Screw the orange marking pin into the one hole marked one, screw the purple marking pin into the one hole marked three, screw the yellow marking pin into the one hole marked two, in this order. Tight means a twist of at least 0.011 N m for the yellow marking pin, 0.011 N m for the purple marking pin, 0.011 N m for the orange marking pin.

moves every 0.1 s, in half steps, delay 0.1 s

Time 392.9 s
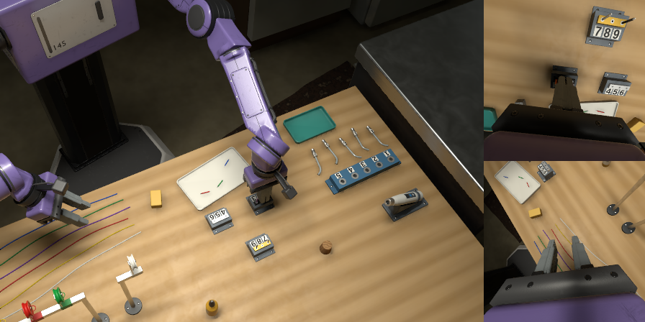C559 R426765372557582503505500400030e321690396 L529788398502600493406500467002e493711475

L500498503500480500510
L500498503500414500505
L501498501500380500500
L501500501500366500500
L501500501500370500500e480498484
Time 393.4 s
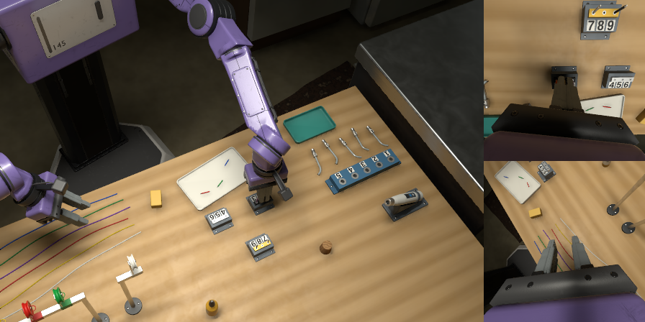C559 R426765372557582503505500400030e321690396 L529788398502600493407500462003e493711476

L501500501500404500500
hold
hold
hold
hold
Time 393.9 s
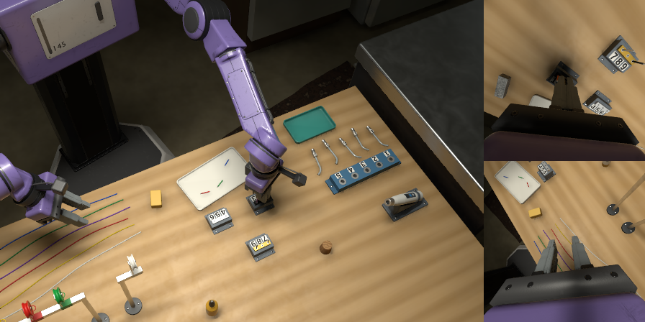C559 R426765372557582503505500400030e321690396 L529788398506600496445499416003e491711474

hold
L500500500501540499495
L500500500501582499500
L500500500501616499500
L500500500500632500500
